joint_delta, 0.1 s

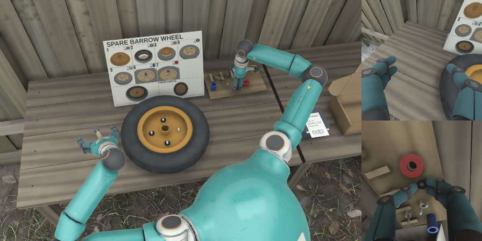R joints 110 103 -80 99 -77 85 64, 481 -454 28, 0 0 -100, -73 68 0, 17, tips 0 -18 145, 12 16 146, -12 17 146. L joints 87 87 -23 134 -115 84 -30, 543 229 199, 81 -11 -58, -14 -99 -1, 105, tips 0 62 145, 12 -60 147, -12 -60 147. Torso joints 345. Base. Camera -115 395 1246, 42 -36 -84, -64 -77 1

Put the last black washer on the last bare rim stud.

R497499498500499495499499t500502500i500499500m500499500 L501498499499499501500500t500500500i500499500m500500500 B500500500
